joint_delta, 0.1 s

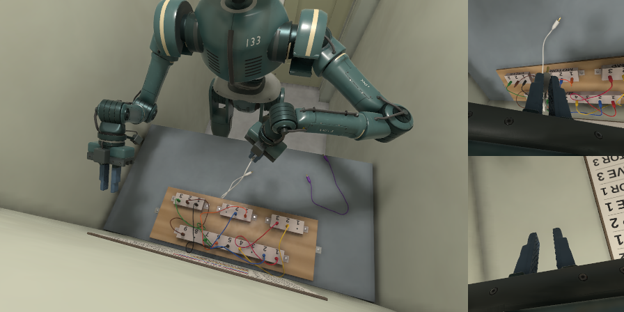R joints 37 23 -11 116 18 -92 19, 577 -254 324, 82 1 -57, 0 100 0, 22. L joints 74 51 -68 129 86 -86 49, 366 119 251, 11 -29 -95, 46 86 -21, 9. Torso joints 453. Base. Camera 672 170 906, -41 -16 -90, -24 97 -6

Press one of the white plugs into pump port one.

L434601500499412599384491 B500500500
